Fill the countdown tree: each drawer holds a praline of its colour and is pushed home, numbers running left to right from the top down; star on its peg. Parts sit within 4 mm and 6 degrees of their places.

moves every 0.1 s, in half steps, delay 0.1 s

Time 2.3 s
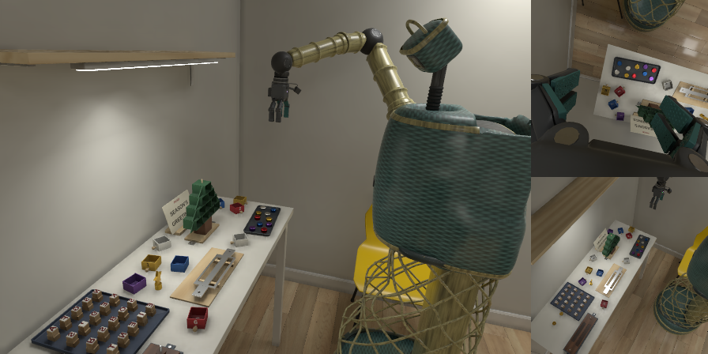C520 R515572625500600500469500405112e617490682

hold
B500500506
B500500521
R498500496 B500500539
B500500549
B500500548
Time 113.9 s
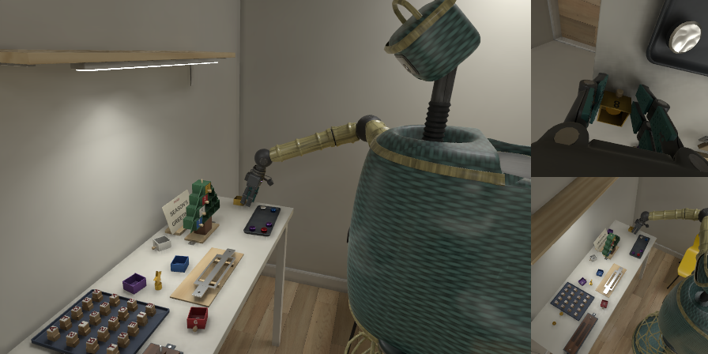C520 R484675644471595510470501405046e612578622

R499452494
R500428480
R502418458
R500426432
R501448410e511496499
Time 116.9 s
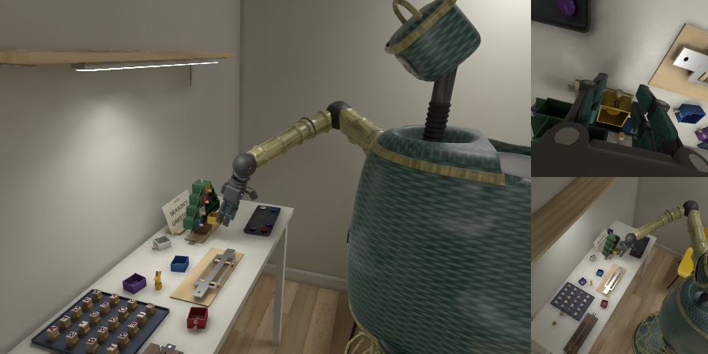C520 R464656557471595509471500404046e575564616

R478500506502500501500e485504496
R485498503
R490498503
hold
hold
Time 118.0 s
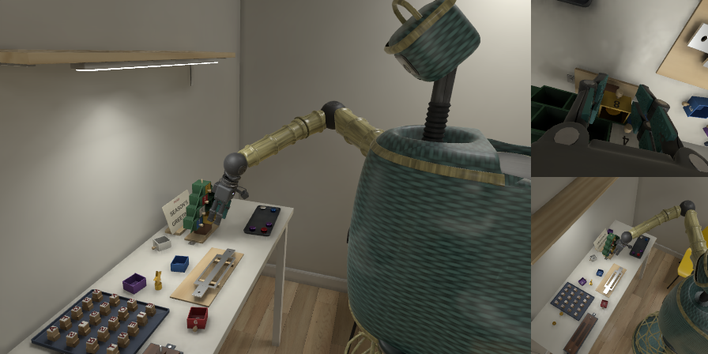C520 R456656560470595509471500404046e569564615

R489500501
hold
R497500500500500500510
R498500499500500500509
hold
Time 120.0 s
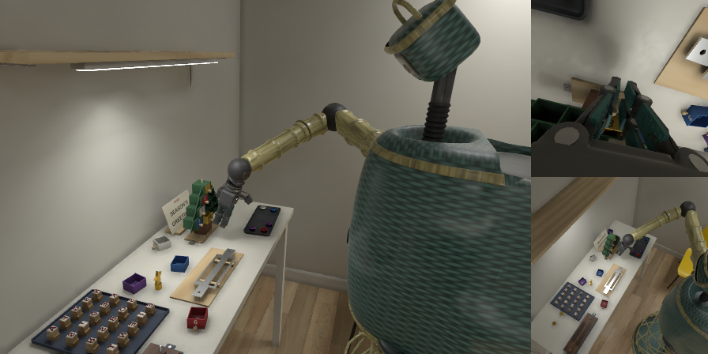C520 R461661558470595509471500404003e572566616

R498500499
R489500501
R478500506
R475500506
R478500506
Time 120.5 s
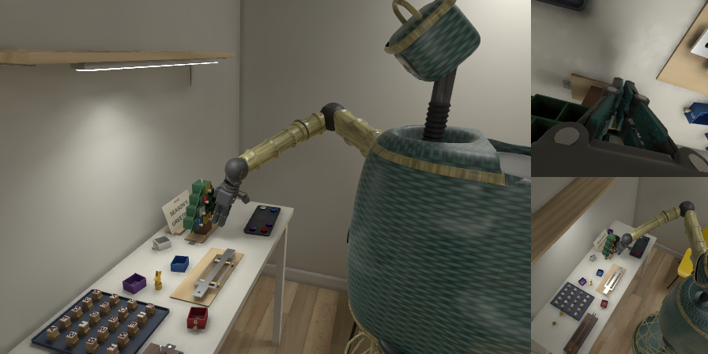C520 R457661559470595509471500404003e569566615

R485498503
R490498503
Re502506501
hold
hold
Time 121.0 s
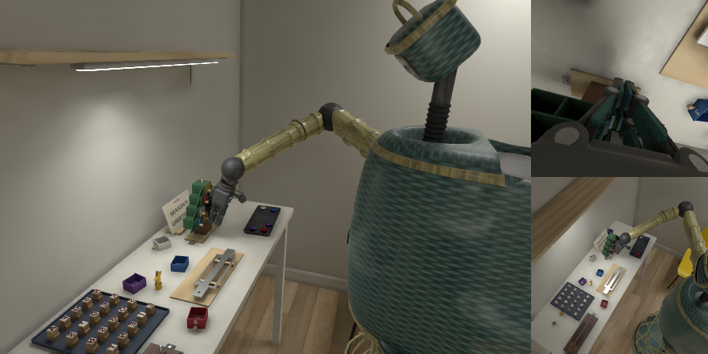C520 R455661560470595509471500404001e568566615

R496498499500500500500
hold
R497500500
R500498500
R516490492
R533476480500502500500
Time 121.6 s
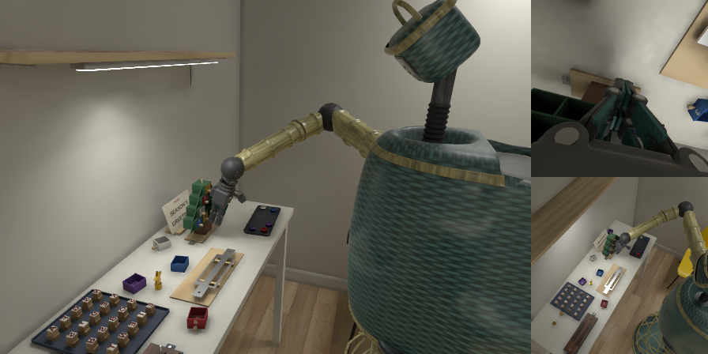C520 R455660560471595509471500404000e569566615

R533454457498510496500
R518436438496516492540e475466486
R489430426497520488540e442462473
R463434424495522486540e418462462
R442440428494524488533e408460452
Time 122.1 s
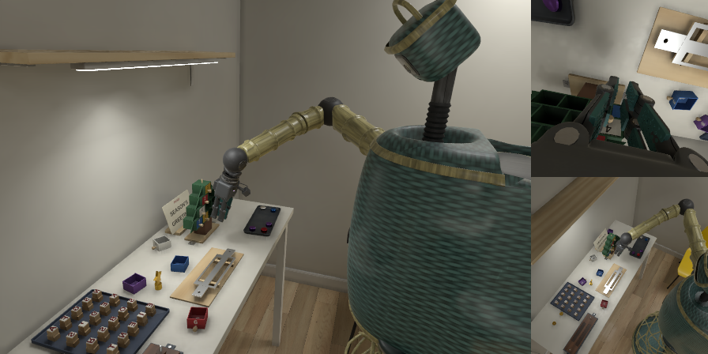C520 R458646546478597510459500409040e559557610

R430446436494524488500e406462445
R415464450494522488500e404480444
R400484469493520490500e409496445
R395510489493518492500e415516450
R397528506495516494500e424528454
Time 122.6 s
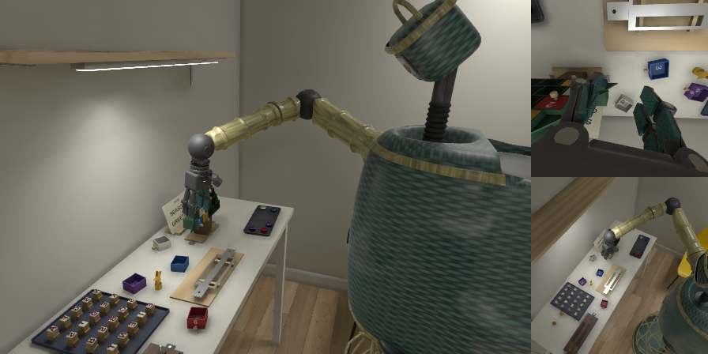C520 R436636533491599508441500420060e534553595

R404546520494518495500e433536459
R415560528494518495500e440550464
R430572535494516495500e452558473
R445576536494516495500e464552478
R462568534497512498500e472548484
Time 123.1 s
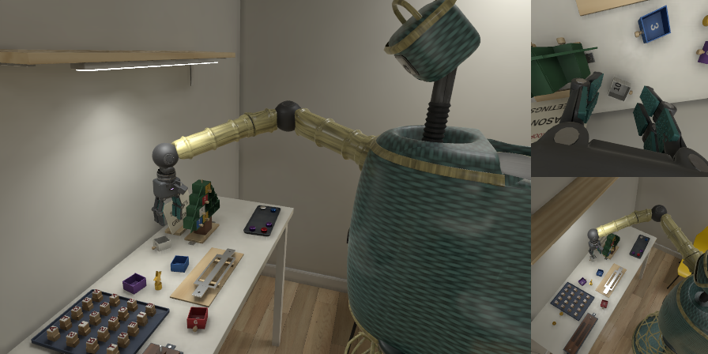C520 R412651539499600502428501430060e518566585

R477554523498508499500
R489538514
R495526506500502503500
R498516503
R502510501500500500500
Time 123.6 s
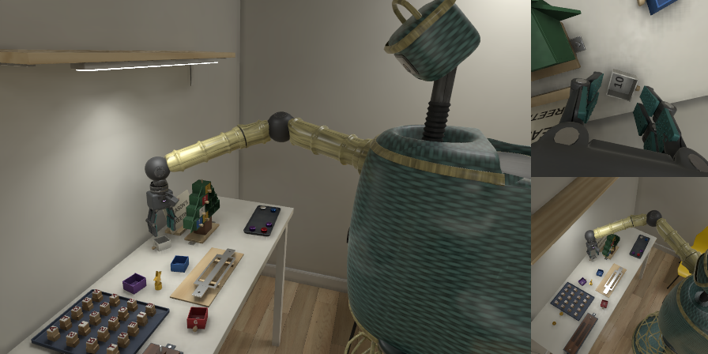C520 R407663543500600500424500435060e515572583

R502504501
R500502500
hold
hold
R496514495
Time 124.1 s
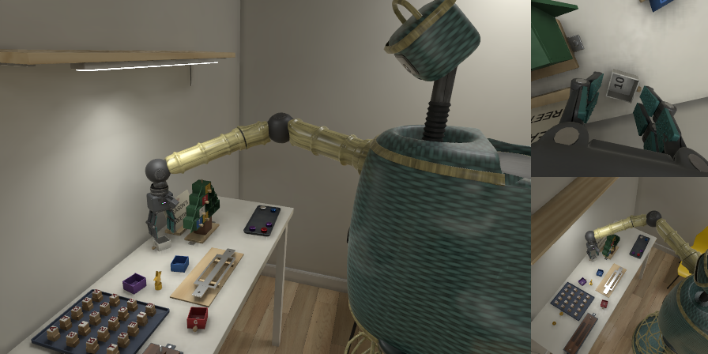C520 R407664544500600500424500435060e515572583

R493528492
R495534494
R497528498e497518498
R500522500e500516500
R502516501e502510501
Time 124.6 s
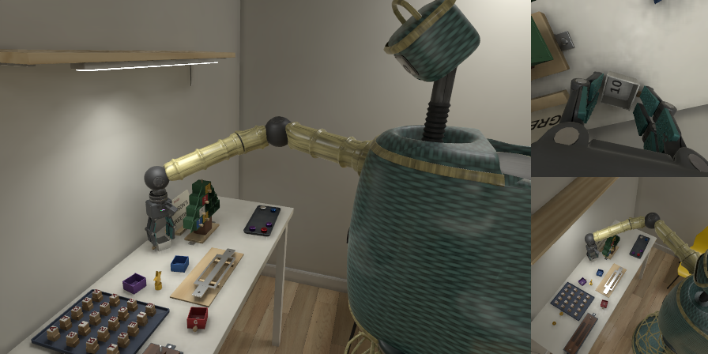C520 R407671543500600500424500435060e513577582

R500510500e502506501
R501508498e502504501
Re500502500
hold
R498498499500500500485
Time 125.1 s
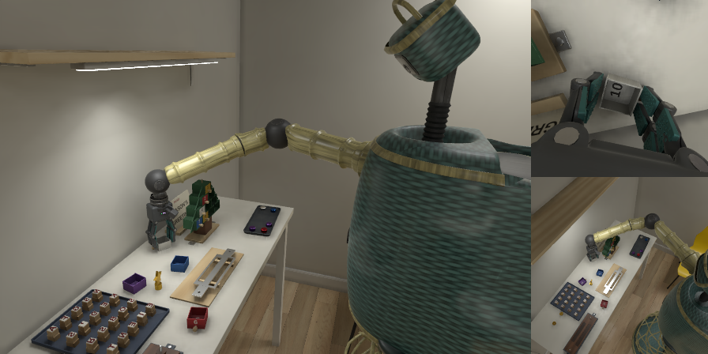C520 R407673543500600500424500435060e513578582

hold
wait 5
R500500500
R502500501
hold
hold
